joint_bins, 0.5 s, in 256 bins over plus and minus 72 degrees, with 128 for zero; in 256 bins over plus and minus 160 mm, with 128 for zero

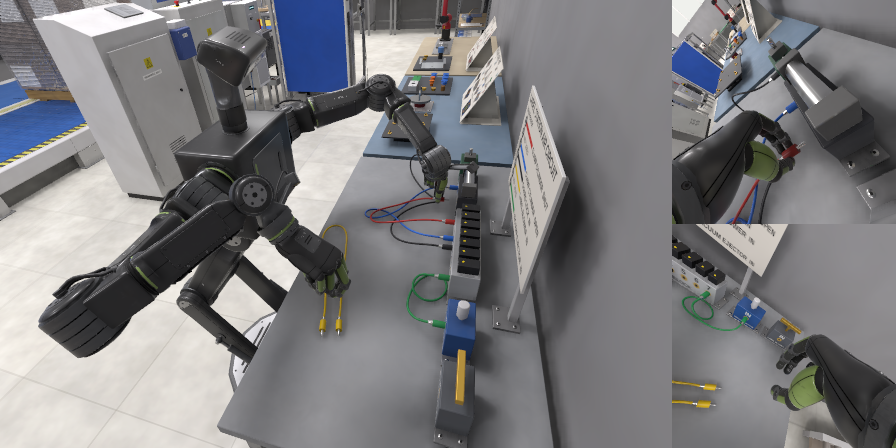R joints 141 87 -113 139 -97 86 -124, 349 -310 246, 0 0 -100, 100 -7 0, 24, tips 16 27 124, 24 66 125, 6 66 125, -10 40 66, -21 39 59. L joints 102 35 -123 87 -103 93 -39, 521 314 57, 0 0 -100, 0 -100 0, 10, tips 15 -34 124, 23 -60 125, 6 -59 125, -10 -43 56, -22 -41 51. Torso joints 421. Base. Camera 542 -733 749, -28 74 -61, 95 30 -8

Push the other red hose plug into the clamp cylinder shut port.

128 128 128 128 128 128 128 65 128 128 128 128 128 128 128 128 128 128 128 128 128 128 128 127 127 128 125 128 127 127 0 128 128 128 128 128 128 128 128 128 128 128 128 128 128 128 128 128 128 128
